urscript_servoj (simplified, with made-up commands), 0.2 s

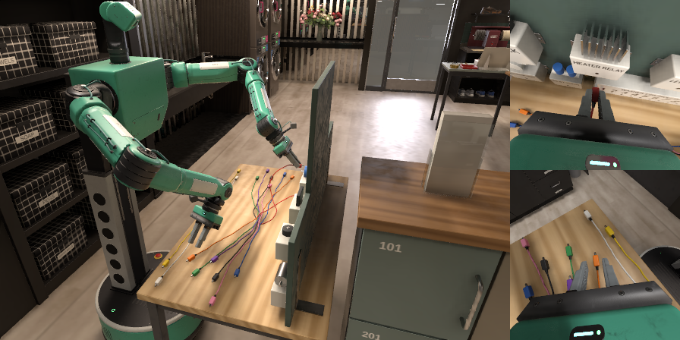R joints 76 33 -118 98 -105 97 5, 462 -290 883, -26 -59 -76, -92 39 1, 28. L joints 93 32 -119 94 43 -51 89, 735 172 1016, 65 1 -76, 1 -100 0, 13. Torso joints 779. Base. Camera 955 -1148 1649, -27 85 -45, 96 29 -1
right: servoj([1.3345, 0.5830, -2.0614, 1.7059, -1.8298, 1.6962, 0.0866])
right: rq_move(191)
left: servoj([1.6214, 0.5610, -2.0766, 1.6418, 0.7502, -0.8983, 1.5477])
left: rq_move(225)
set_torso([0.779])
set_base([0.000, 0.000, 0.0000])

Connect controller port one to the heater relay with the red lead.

left: servoj([1.6226, 0.5535, -2.0729, 1.6072, 0.7752, -0.8748, 1.5108])
left: rq_move(255)
set_base([0.000, 0.000, 0.0002])
